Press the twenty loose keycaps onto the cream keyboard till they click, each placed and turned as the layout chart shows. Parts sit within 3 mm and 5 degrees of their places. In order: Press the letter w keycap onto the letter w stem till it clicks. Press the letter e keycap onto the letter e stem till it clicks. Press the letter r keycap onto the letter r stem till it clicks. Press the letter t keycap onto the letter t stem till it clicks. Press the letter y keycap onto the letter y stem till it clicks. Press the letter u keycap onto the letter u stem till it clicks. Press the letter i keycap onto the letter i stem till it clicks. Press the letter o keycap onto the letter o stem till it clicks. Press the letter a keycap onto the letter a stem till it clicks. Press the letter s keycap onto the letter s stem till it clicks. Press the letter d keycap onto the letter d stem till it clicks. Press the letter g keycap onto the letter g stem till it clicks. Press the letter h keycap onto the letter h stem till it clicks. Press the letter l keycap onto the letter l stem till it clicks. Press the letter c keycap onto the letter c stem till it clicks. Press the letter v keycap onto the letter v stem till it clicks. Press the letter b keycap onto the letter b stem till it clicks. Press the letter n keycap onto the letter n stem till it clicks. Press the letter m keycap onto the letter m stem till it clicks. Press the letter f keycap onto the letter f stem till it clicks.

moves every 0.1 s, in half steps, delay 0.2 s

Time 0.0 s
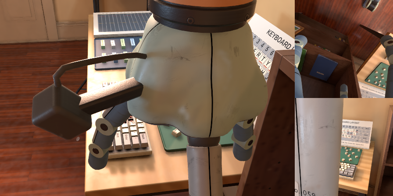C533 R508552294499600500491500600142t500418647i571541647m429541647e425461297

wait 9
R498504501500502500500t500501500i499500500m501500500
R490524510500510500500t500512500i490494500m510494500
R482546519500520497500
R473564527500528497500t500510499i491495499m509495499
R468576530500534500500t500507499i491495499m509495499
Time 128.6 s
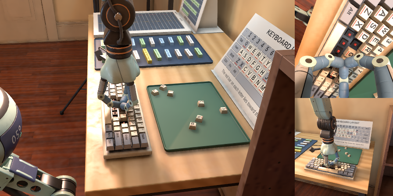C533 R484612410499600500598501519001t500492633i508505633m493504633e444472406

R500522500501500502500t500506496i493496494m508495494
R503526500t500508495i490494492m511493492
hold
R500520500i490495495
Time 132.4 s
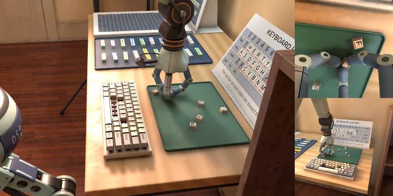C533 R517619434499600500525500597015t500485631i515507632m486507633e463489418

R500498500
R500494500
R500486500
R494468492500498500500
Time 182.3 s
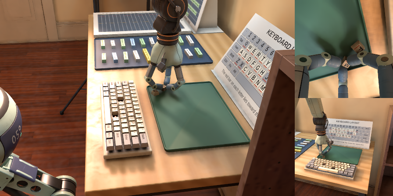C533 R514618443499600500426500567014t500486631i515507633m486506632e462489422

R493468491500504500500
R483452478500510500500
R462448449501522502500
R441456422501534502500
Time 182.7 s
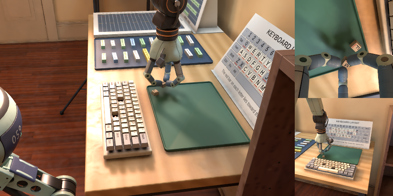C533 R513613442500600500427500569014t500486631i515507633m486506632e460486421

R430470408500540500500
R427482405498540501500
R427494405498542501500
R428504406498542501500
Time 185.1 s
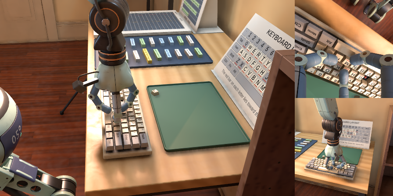C533 R481611400499600500481500598025t500479632i518510633m482510632e442470402

hold
Rt500506500i496497500m504498500
R498500504
R498500507t500505500i495497500m504498500
R498498507t500504500i495498500m504498500
R498498504t500504500i495498500m504498500
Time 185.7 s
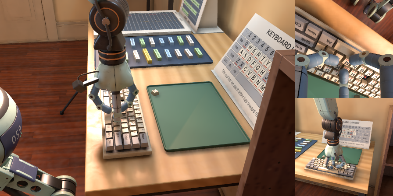C533 R481611401499600500481500598019t500483633i515508633m484509632e442470402

R500500503t500504500i495498500m504498500
R498502501t500504500i495497500m504498500
R500504500t500504500i495497500m504497500
R500508500t500505500i495497499m504497500
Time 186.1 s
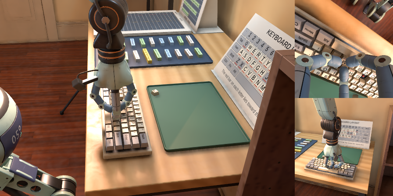C533 R480611402499600500481500598009t500488633i510506633m488507632e442470403

R500508500t500505500m504497500
Rt500505500i497498499m505498500
R500502500500498500500t500502498i497498498m502499498
R500504500500488500500t500505496i493495495m506496495
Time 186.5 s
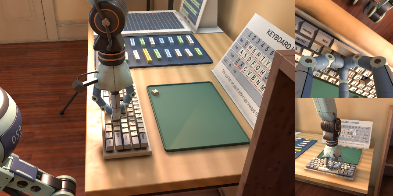C533 R480612402499600500481500598000t500492633i506504633m492504633e443471403

R500504500500476500500t500508494i489493492m510494492
R500496500500482500500i489493491m511494492
R501492502500492500500i489493492
R506488508
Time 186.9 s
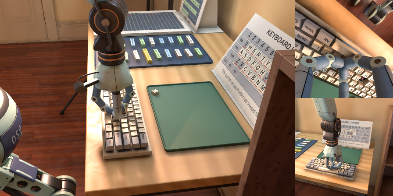C533 R480612402500600500475500597000t500492633i506504633m492504633e443471403

R511488514
R509492511
R504498505
hold
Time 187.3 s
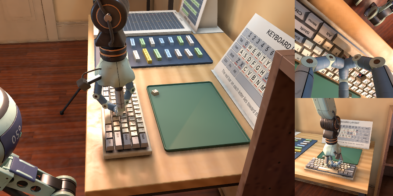C533 R481610403500600500469500595000t500493633i505504633m493503633e441470403

hold
R494506492t500504498i495496496m505498497
R488512484t500502498i496497497m503499498
R490514487i496498497m502499498
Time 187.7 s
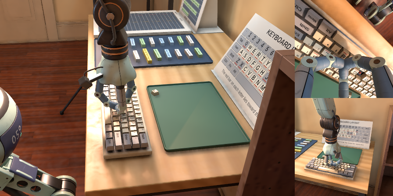C533 R482610404500600500469500595000t500493633i505504633m493503633e441470404

R496510495t500502498i496498497
R500506500
R500504500500498500500
R500502500500490500500
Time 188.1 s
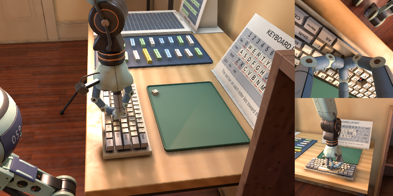C533 R480612402500600500469500595000t500493633i505504633m493504633e443471403

R501502502500480500500
R501496502500484500500t500505497i493496495m506497496
R501490502t500507495i490494492m509495493
R506488508m510495493
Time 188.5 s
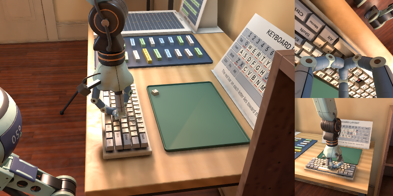C533 R480612402499600500461500592000t500493633i505504633m493504632e443471403

R510488515t500507495
R507494512i490493492
R504498505
hold
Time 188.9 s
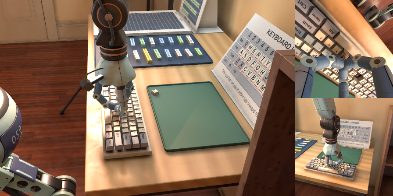C533 R482610404500600500460500592000t500493632i505504633m493503632e441470403

hold
R494506492t500503498i495497496m504498497
R488512484t500502499i497498498m503499499
R490514487
R498512494m503499498
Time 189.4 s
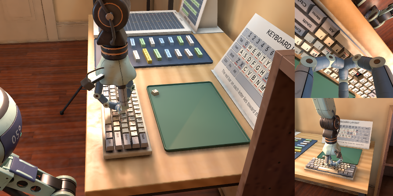C533 R482610404500600500460500592000t500493632i505504633m493503632e441470403

Rt500502498
R500502500500498500500
R500504500500490500500t500504497i493496495m506497496
R500502500500482500500t500507495i490494492m509495493
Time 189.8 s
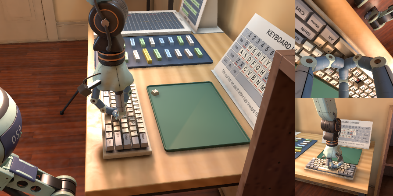C533 R480612402500600500460500592000t500493633i505504633m493504632e443471403

R501496502500486500500
R501490502t500507496m509495494
R505486509t500508496i490493493m510495494
R510488515
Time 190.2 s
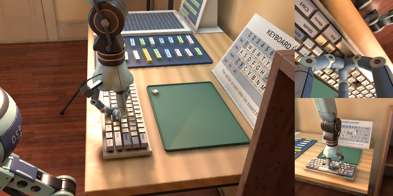C533 R480612402499600500452499588000t500493632i505504632m493503632e443471403

R507494512i490493492
Rt500507495
R501500502
Rt500503498i495496496m505498497
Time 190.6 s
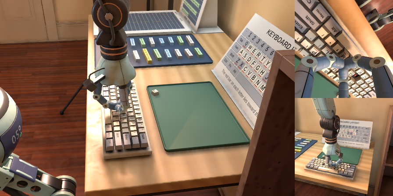C533 R481610404499600500452500587000t500494633i505504633m493503633e441470404

R499500498t500502498i496497497m503499498
R495506491t500501498i497498497
R492512483m503499498
R493512488
R496512495m503499498
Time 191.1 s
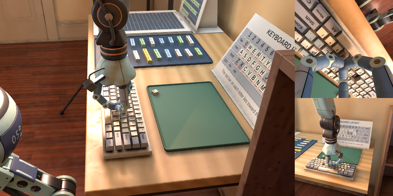C533 R481610404500600500452499588000t500493633i505504634m493503633e441470403

R499514498
R500516500m502499498
R500520500t500505498i493496496m505497497
R500522500t500507496i490494493m509495494
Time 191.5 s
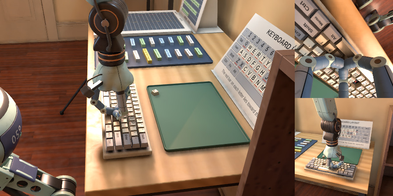C533 R480613402500600500452499587000t500492632i505504632m493503632e443471403

R501522502t500507497i490493494
R501518502
R501502502t500507498
R501486502
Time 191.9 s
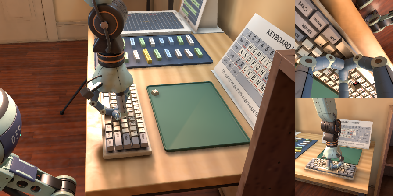C533 R480613402500600500452500587000t500494630i505504631m493503630e444471403

R501486502m510495495
R500492500i490493493m510495494
Ri490493492
Rt500507495
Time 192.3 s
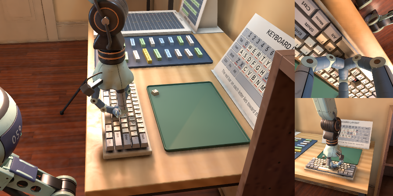C533 R480612402499600500452499588000t500494632i505504633m493503632e442470403

R501496502
R510482513500498500500t500501497i496497495m504498496
R522468528t500491500i507503498m495504499
R545470556t500484500i514508499m487508500
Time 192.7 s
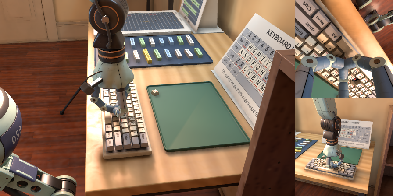C533 R480611402499600500452499587000t500494633i505504633m493503632e441470403

R567480585500498500500i514508501m487508501
R577496597m491506501
R577508597500496500500i504502501
R570524592
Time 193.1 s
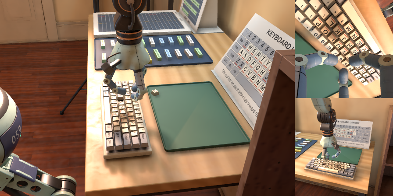C533 R492605416499600500450500587025t500479633i517510632m482510632e441470407

R563536583
R540542550502498499500
R515540519
R501522502
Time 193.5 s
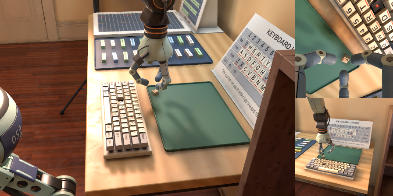C533 R506611435499600499448500586029t500477633i519511633m480512632e453479416

R500508500
hold
hold
R500512497t500506500i495497500m504497500
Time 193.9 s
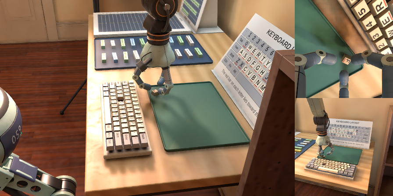C533 R507615436499600500448500585030t500477633i519511633m480512632e457483418

R499522498500502500500
R500516500
Rt500503500i496497500m504498500
R500500500t500503500m504498500
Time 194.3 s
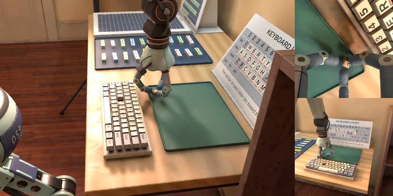C533 R507618435499600500448500586022t500481633i516510633m483510632e458484418

Rt500501499i497498498m503499499
Rt500501499i496498497m504498498
hold
Rt500501499
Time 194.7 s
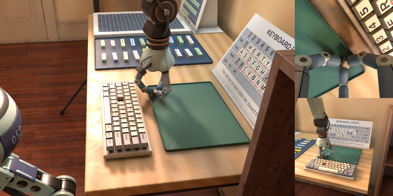C533 R507618435499600500449500586016t500485632i514507633m485508633e459485418

hold
hold
R500494500
R500486500
R496468498501508502500
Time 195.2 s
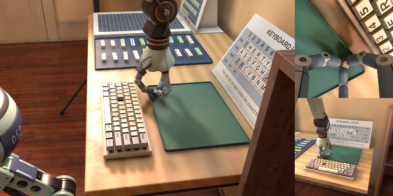C533 R507618435499600500449500586015t500485631i514506632m485507633e459485418

R489452493501522502500
R476452483500552500500
R463462476500582500500
R455476472500600500500
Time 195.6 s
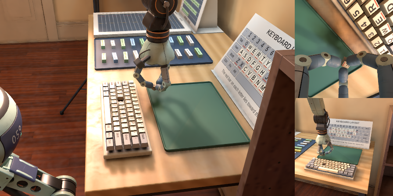C533 R506613435499600500453499588015t500486631i514506632m485507633e455481417

R454488470500606500500
R451496470500608500500
R451500470501606502500
R452502469500606503500
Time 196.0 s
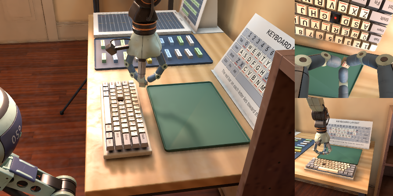C533 R497606429500600500523500597015t500486631i514506632m485507633e446474413

R452504469498606501500
R455512472500600500500
R461518477500586500500
R476520483501554502500
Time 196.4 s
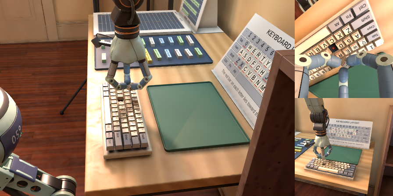C533 R488606423499600500580501560015t500486631i514506632m485507633e440470410

R489520493500526500500
R496520498
R500516500
R500510500
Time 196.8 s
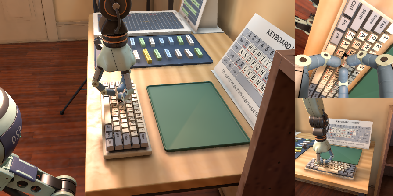C533 R481610419500600500600500510015t500486631i514506632m485507633e441470409

R500504500
hold
hold
R501500502501498502500
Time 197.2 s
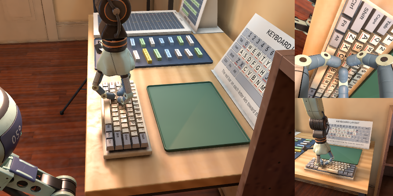C533 R480612419500600500600500509015t500486631i514506632m485507633e443471410

hold
R500500500500498500500
R500500500
hold
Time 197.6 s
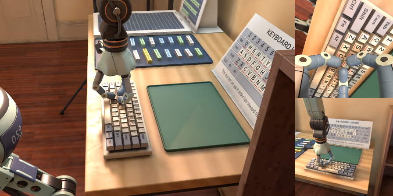C533 R481612419499600500599501510015t500486631i514506632m485507633e443471410

hold
hold
Rt500498501i498501499m502500499
Rt500495501i502503499m499502499
Rt500494501i504505500m497503500
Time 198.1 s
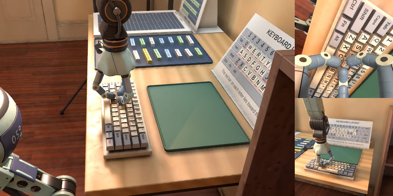C533 R481612419499600500599501511015t500486631i514506632m485507633e443471410

Rt500495501i505504500m496503500
hold
hold
hold
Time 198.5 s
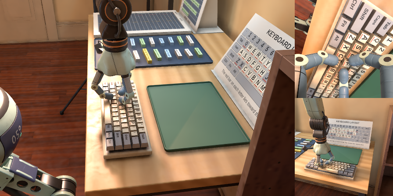C533 R481612419499600500599501511022t500480632i516509632m484509632e443471410

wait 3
R502496499
R502494499
R500496500
hold
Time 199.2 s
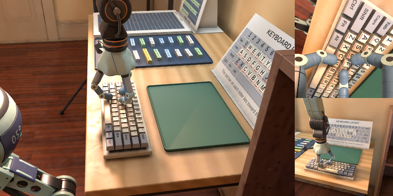C533 R481612419499600500599501511027t500479633i519511632m481511632e443471410

hold
R503498500t500506500i496498500m504498500
R504498499
R504500499t500505500m504498500
R506500501t500504500i496498500m504498500
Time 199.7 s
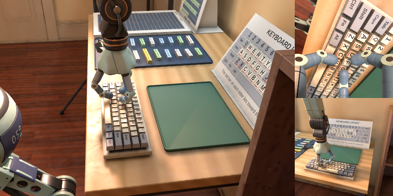C533 R481611419499600500599501511025t500480633i518510632m482510633e442471410

R506500501t500504500i496498500m504498500
Rt500504500i496498500m504498500
R502502499t500504500i496498500m504497500
R502504499t500504500i496497500m504497500
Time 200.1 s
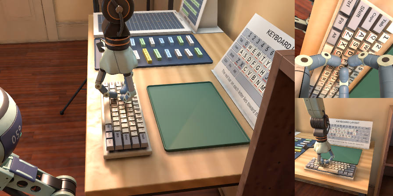C533 R482611419499600500599501511014t500486633i513508632m487508633e443471410

R500506500t500505500i496497500m504497500
R500506500t500505500i496497500m505498500
R500504500t500504500i496498500m505498500
Ri496498500
